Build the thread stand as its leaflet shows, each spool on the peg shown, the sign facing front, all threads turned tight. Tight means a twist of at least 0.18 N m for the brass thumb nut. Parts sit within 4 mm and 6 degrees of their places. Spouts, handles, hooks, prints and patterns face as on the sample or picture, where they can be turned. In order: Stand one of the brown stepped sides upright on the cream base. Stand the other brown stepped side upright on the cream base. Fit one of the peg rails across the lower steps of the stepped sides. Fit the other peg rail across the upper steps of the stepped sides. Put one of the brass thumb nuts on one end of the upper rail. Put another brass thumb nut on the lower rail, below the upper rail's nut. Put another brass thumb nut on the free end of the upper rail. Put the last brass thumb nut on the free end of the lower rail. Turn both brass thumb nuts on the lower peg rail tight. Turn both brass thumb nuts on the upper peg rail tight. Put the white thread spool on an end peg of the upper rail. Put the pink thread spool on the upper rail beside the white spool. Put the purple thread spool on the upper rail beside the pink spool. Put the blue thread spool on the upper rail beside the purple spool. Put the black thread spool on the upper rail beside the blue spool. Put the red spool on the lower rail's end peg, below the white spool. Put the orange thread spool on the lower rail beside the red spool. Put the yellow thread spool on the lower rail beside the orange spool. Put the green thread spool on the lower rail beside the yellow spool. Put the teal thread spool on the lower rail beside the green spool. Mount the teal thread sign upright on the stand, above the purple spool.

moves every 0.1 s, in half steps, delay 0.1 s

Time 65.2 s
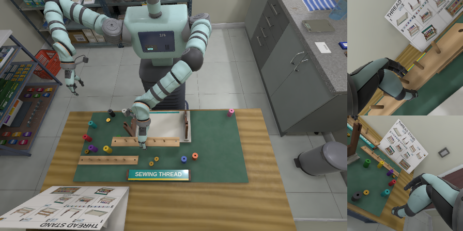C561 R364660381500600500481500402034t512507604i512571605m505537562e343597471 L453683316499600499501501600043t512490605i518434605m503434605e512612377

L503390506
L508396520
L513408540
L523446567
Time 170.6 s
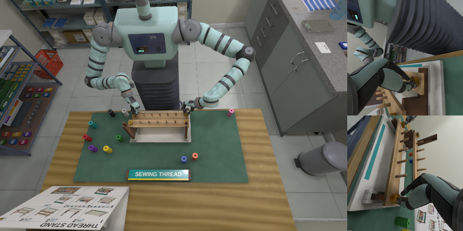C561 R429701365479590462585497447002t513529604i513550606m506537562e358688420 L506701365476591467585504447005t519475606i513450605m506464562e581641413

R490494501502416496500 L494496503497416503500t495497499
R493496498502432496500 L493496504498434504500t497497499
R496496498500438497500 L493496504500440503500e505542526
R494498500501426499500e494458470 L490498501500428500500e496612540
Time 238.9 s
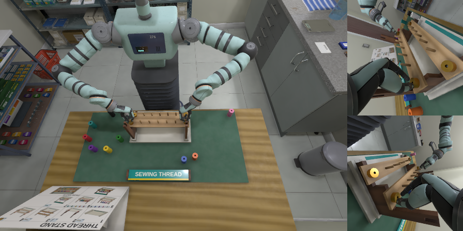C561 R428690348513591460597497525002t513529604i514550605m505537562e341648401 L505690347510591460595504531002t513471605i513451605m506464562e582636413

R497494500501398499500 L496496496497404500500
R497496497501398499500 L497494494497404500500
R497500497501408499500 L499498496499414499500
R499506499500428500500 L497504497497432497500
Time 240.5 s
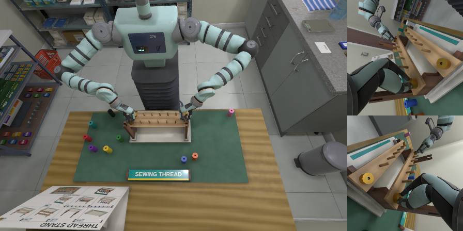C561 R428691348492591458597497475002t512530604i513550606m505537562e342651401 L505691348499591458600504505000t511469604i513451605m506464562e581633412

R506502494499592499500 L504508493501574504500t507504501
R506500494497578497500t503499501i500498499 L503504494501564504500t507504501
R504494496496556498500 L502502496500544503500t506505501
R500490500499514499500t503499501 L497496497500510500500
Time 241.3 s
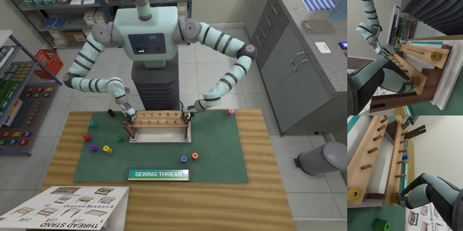C561 R429690348480590463584497446002t515528605i513549605m505537562e350659398 L506690347488591460598504481004t518474605i513451605m506464562e580636410

R493496504501412499500 L496496504500432500500t495497499
R493498498500412497500e480458502 L493498501500432500500e500516503
R493498496500410497500 L493498498500428500500
R493496496501406499500 L496496496499422501500
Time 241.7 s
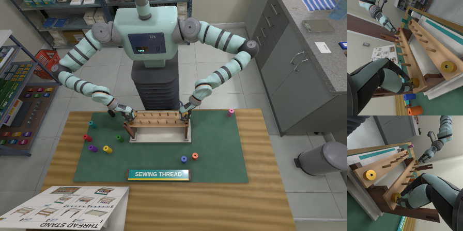C561 R428690348507591458599497511002t513529604i513550605m505537562e341648401 L505690347510591460594504533002t513471605i513451605m506464562e581632412

R496494498501400499500 L499496496497418500500
R497494500501398499500 L499496496499418499500
R497496497501402499500 L496496496499420499500
R497500497500414500500 L497500497499430499500
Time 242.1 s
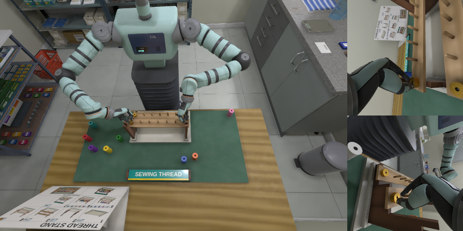C561 R428690348534591475566496575002t513529604i513550605m505537562e349648393 L505690347531591472559505581001t513471604i513451605m506464562e576644406

R499508499500432500500 L500506497497444497500
R501510501 L500508500
R501506504500510503500 L501508504500508497500
R501506507500548503500 L506510506501538499500
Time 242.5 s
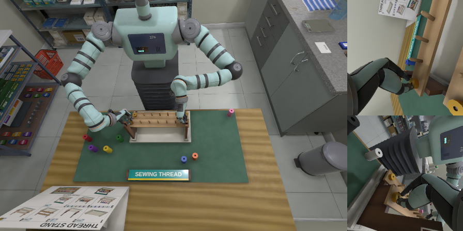C561 R428691347542590490534495594002t513529604i513549605m505537562e360647385 L504691346538591481532506595001t510471604i513451605m506464562e567652398

R501506507500576503500 L507508504501562499500t503500501
R503506506500594503500i500501501 L508508503501576499500t504501501
R504508504499600501500 L507508502501580499500t505502501
R506508503499600501500t500502500 L508508500503582500500t506502501
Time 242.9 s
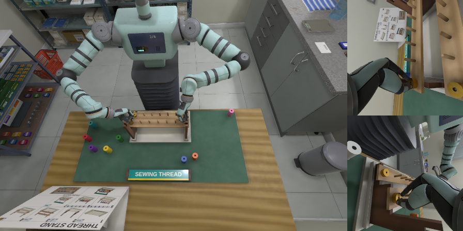C561 R428691348528591468581496559002t513528604i513549605m505537562e349650394 L504691347527590466572505569000t510469604i513451605m506464562e576645406

R504510502500598500500t500501500i500502501 L510508499501580501500
R506510503501594499500e487514521 L510508496500576503500t507503501
R507510502500586497500e510552513 L509508492501570501500t508503501
R506510497500584497500e527566502 L509508489500566500500e496500493
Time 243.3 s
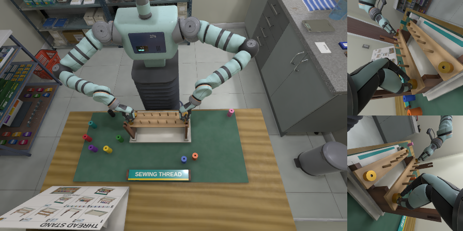C561 R428691349499590457600497491001t513529604i513549605m505537562e341649401 L505691348504591458598504518000t510470604i513451605m506464562e581632411

R506508494500588500500e547566488 L509508489501568501500t508503501e495538491
R506508492500592500500i500502501e566564476 L506508492501572504500t508504502e485546481
R504504493499580499500 L503504492501564504500
R503500494499558499500 L502502493500548503500
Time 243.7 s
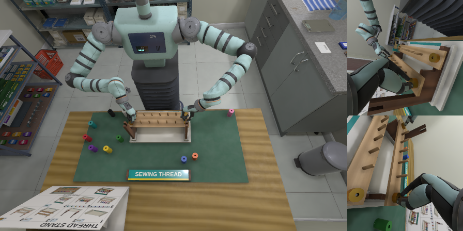C561 R429691348474590466573495432001t513529604i513549606m505537562e351662398 L506691348483591461594504467000t513469604i513451605m506464562e580634409

R500494497500516500500 L497498494500514503500t506505501
R497490503500474500500 L496494498501480501500t504506501
R494490506501440499500i500501500 L496494501500452500500
R493492507501418499500i500499499 L497496503499432499500t501505501
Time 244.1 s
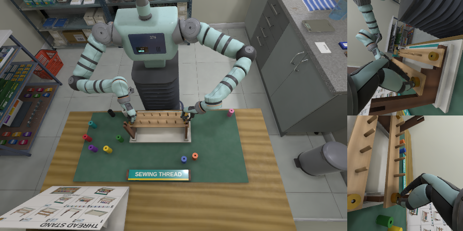C561 R429690347473590466573496432003t513529604i513551606m505537562e355664397 L506690347482591462594505466002t518472605i513451605m506464562e579636407

R493494507499412499500 L496496504499428499500t496500500
R494496506499414499500 L494496506500434500500t495497499
R493498501501414499500e477452502 L493496504501434501500e501514504
R492496497501408499500 L494498500500426500500e497550500
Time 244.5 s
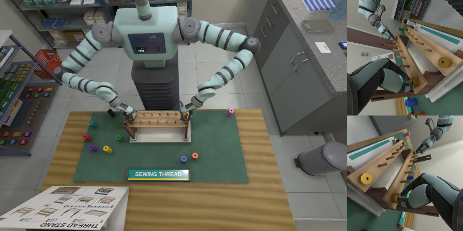C561 R428690348499590457600497491001t513529604i513549605m505537562e342652401 L505690347504591458598504517003t514473605i513451605m506464562e581628411

R493496496501402499500 L497498494497420500500t499499500
R496494496503400497500 L496496493497416500500
R499494499503400497500 L496496496497416500500
R499496499501402499500 L497496497499420499500
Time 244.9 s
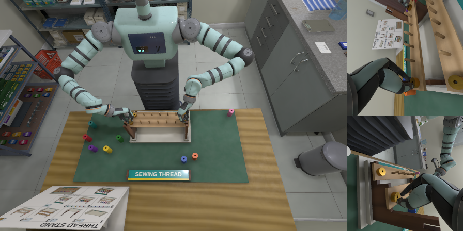C561 R428690347528591469580496560001t513529604i513549605m505537562e345648397 L505690347526591468571504570001t513471605i513451605m506464562e578640408

R499498499500410500500 L499496496499430499500
R499498499500428500500 L500498497499444499500
R500500500501454501500 L500500500500462497500
R500498503500478503500 L500498503500482497500
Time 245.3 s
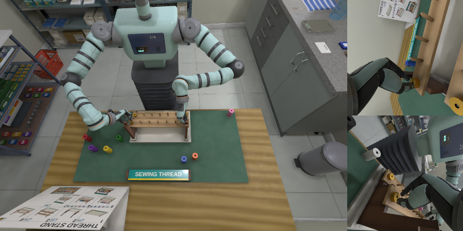C561 R428690347542590491532495595001t513529604i513549605m505537562e359647386 L505690346538591483531505595001t513471605i513451605m506464562e568649398

hold
hold
hold
L499498501e496516501
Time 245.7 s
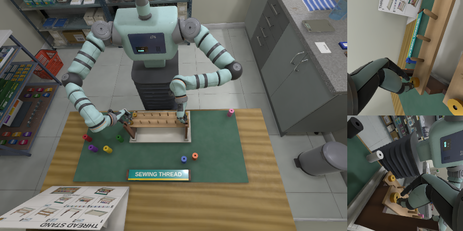C561 R428690347542591493526495596001t513529604i513549605m505537562e362646384 L505690346539591484527505596001t513471605i513451605m506464562e566650397

Le490554515
Le478586529
Le468596536
Le457598539
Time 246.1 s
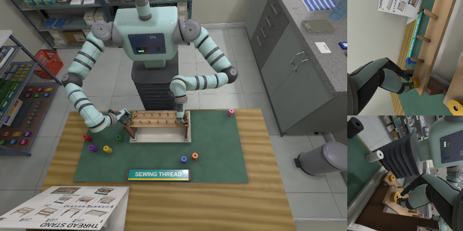C561 R428690347542591493526495596001t513529604i513549605m505537562e362646384 L505690346539591485527505596001t513471605i513451605m506464562e563661400

Le447594540
R499498501 Le438588540
Le450560529
hold
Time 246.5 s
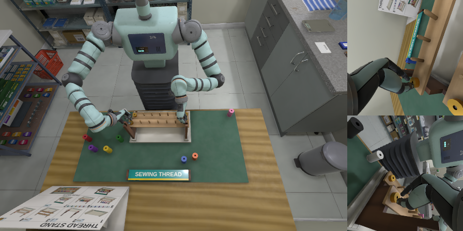C561 R428690347542591493526495596001t513529604i513549605m505537562e362646384 L505690346539591485527505596001t513471605i513451605m506464562e552681409

hold
hold
R503502503 L501502501
R503506503500504500500 L501506504500502500500
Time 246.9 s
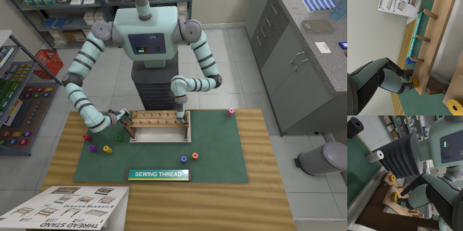C561 R428690347542591493526495596001t513529604i513549605m505537562e362646384 L505690346540591484527505596001t513471605i513451605m506464562e550684410

R501506504500524500500 L500506506500520500500
R501504507500548500500 L501506504500542500500
R501504507500574500500 L504506507500568500500
R503504506500598500500 L507506507501588501500
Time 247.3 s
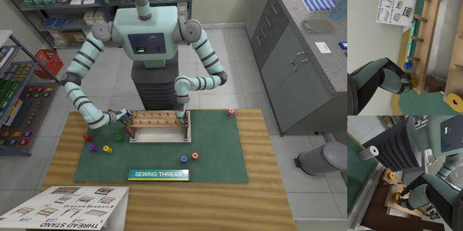C561 R428691348538591483550495586002t511529604i513549605m505537562e358649387 L505691347536590476547505588001t511471605i513450605m506464562e557681412

R506504506499610501500t503500500 L508506506501598501500e583432540
R504504504499614501500 L508506503501602501500e563436528
R504504504499606499500 L508506500501596501500t502501500e541444511
R507506504499598496500t503500501e492524521 L507504499501588501500t503501500
